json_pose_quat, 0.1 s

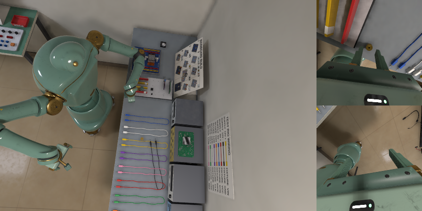R 300 -458 276, 0 0 -100, 0 -100 0, 110. L 434 79 45, 0 0 -100, 57 -82 0, 36. Base. Camera 647 -355 1371, 0 34 -94, 91 40 14
{"right": {"position": [0.300, -0.458, 0.276], "rotation": [0.000, -1.000, 0.000, 0.001], "gripper": 0.110}, "left": {"position": [0.434, 0.079, 0.045], "rotation": [0.001, -0.955, -0.297, -0.001], "gripper": 0.036}, "base": [0.000, 0.000, 0.000]}

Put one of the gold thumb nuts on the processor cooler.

{"left": {"position": [0.435, 0.080, 0.034]}}
